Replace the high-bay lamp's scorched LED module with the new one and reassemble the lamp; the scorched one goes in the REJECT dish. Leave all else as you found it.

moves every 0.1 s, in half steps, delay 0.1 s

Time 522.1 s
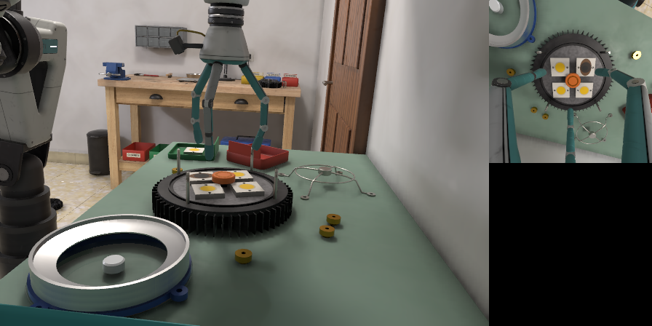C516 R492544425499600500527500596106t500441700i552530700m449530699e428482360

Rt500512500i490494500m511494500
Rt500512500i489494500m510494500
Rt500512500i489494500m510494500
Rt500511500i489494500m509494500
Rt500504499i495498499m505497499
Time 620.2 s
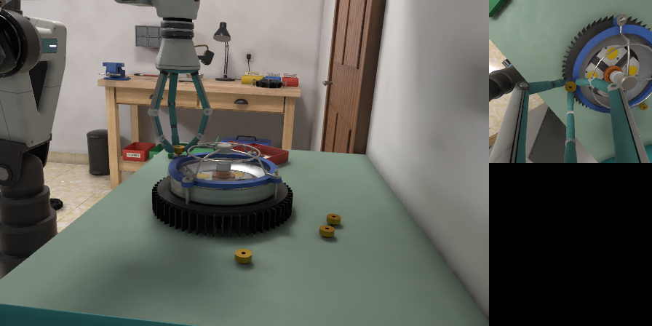C516 R469549439500600500540500409025t500481699i517509700m484509699e426482359

R499482504500390500500m499500500
R498486502500368500500t500499500i501501500m499501500e502514498
R498492502500358500500m498501501e501514496
R498494502500356498500t500499501
R498496502500356498500t500499501
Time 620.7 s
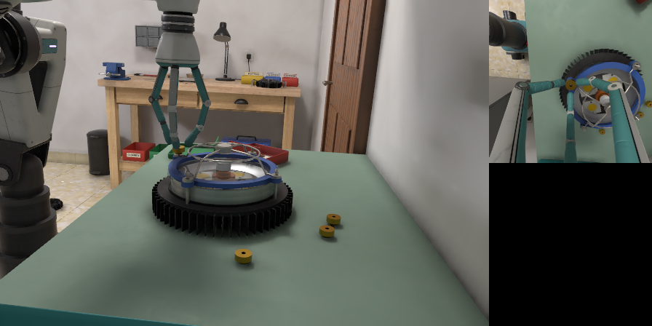C516 R469547439499600500595501467028t500480699i518510700m483510700e427484359

R498498500500356498500
R498498502500356500500e501522494
R498498502500356500500
R498498502498356500500
R498498502500356500500e502518498
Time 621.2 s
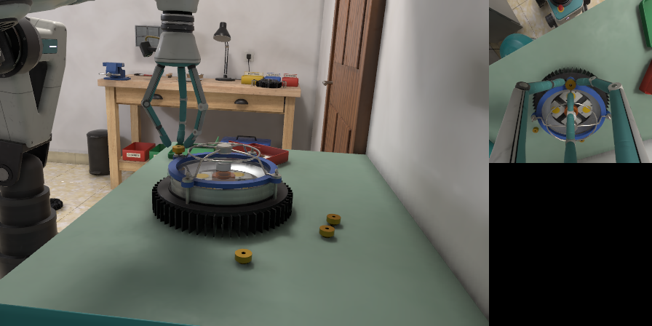C516 R469547439500600501576500565029t500479700i518510700m482510700e428488359

R496498503500356500500
R496496503500356500500
R496498503500356498500
R498498502500356498500e499518496
R498498502500356498500
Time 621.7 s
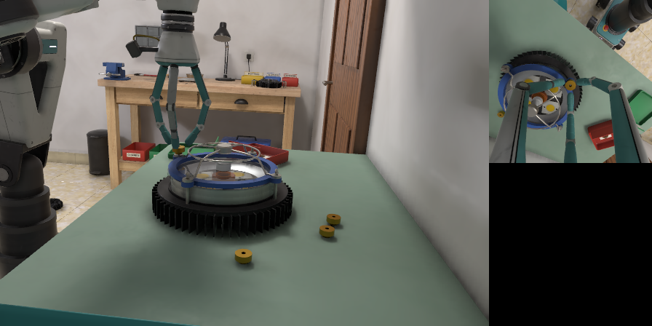C516 R469547439500600500483499599029t500479700i518510700m482510700e429492359

R498496502500356498500
R498498502500356500500
R498498502500356500500e502520500
R498498502500358500500
R498498502500358498500
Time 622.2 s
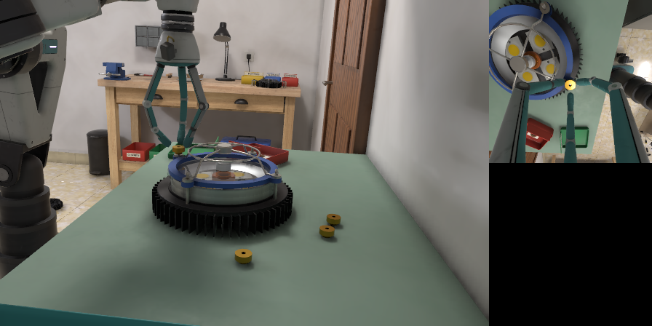C516 R469547439499600501404499526029t500479700i518510700m482510700e431495359

R498498502500356498500e500516498
R498504502500356498500
R498508502500356498500
R496514503500356500500
R498514502500364500500t500503500i497499500m503498500
